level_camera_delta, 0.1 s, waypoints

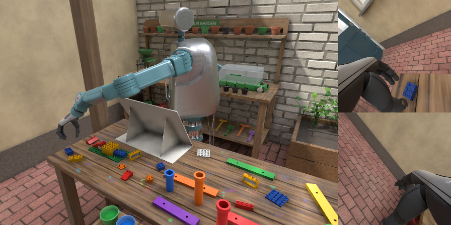R 90 436 1891, 0 100 0, -94 0 34, 96, tips 15 -12 123, 21 106 124, 4 106 125. L -524 553 995, 0 100 1, 98 0 20, 44, tips 15 -18 124, 24 -76 125, 6 -76 125. Base. Camera 654, -1 40 92, 100 2 0

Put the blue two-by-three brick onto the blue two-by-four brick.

R500501500499499500500t500500500 L481510497499464500499t500500500i500500500m500500500 B500500500
